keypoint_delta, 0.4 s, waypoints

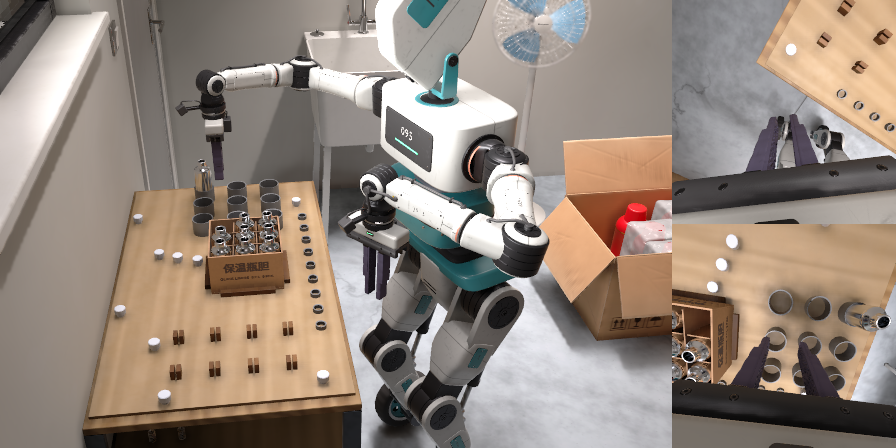R -329 952 1875, 1 100 -1, -13 1 99, 46. L 84 938 1291, 0 100 0, -75 0 67, 20. Base. Camera 1145, 0 51 86, 100 0 0

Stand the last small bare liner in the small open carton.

R431508638499501502499500502 B500500500
